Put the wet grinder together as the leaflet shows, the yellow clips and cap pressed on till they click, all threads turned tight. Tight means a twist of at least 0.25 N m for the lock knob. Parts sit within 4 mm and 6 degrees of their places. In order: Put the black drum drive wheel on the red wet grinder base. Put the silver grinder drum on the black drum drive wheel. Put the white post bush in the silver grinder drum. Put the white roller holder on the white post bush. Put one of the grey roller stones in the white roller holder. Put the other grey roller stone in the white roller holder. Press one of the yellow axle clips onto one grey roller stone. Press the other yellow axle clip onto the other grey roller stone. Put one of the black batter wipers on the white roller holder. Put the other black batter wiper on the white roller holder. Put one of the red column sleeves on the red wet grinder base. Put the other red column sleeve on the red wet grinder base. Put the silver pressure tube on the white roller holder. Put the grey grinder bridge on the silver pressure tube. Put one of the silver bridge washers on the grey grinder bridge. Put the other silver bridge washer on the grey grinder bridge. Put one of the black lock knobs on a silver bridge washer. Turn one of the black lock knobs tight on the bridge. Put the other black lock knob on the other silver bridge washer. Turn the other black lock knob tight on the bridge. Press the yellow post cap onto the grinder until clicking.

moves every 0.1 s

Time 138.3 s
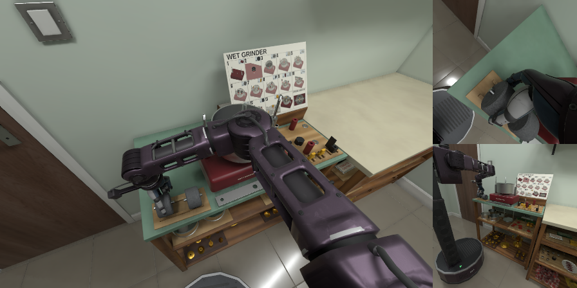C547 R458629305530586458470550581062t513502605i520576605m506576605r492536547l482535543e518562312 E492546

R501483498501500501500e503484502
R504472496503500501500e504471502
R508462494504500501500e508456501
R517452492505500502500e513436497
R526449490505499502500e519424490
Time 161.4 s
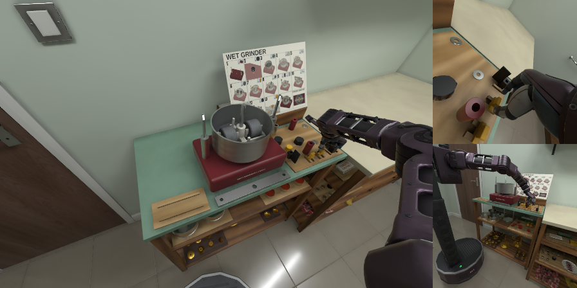C547 R612630365500600500593500538017t512519605i513560606m505537563r492534555l482533550e593558293 E492546

R499515499500499500500
R499510499
hold
hold
hold
Rt500505500i500494500
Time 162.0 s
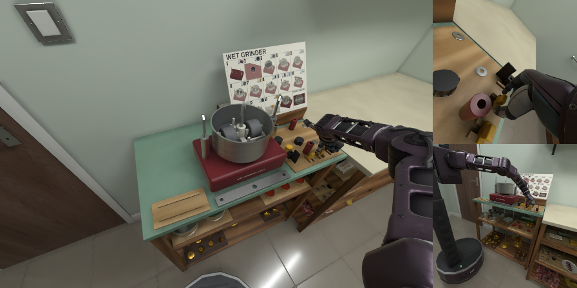C547 R612634365500600500592500538017t512519605i513560606m505537563r492534555l482533550e592561294 E492546

hold
Rt500505500i500493500
Rt500505500i500495500
Rt500504500
Rt500503499i501495499m500500499
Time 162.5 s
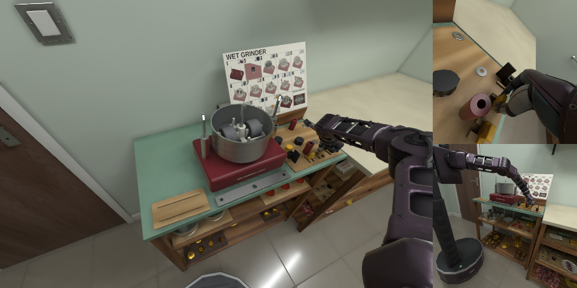C547 R612634365500600500592500538007t513525605i513553606m505537563r492534555l482533550e592561294 E492546

Rt501507498i502491497m500500498r500500499l501500499
R500500499t501509497i502489496m500500497r500500497l501500498
Rm500500497
Rt501512496i501489496m500500497l501500498
R498495499m500500497r500500498l500500498
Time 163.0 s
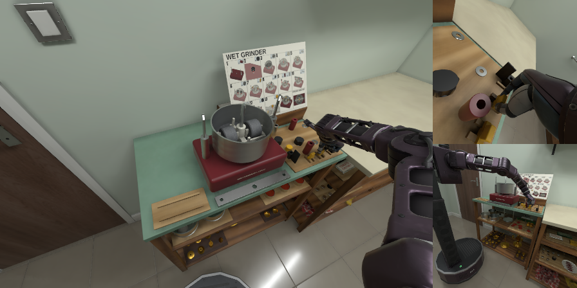C547 R613634365500600500592500538006t513525604i513551605m505537559r492534552l483533547e592561294 E492546

R498488498r500500498
R498475498500497500500m500500497r500500498l500500498
R497462498500494500500
R491450497500490499500i502488496m500500498r500500498l500501498e514475484
R482441496500487499500m500500498r500500498e515473481
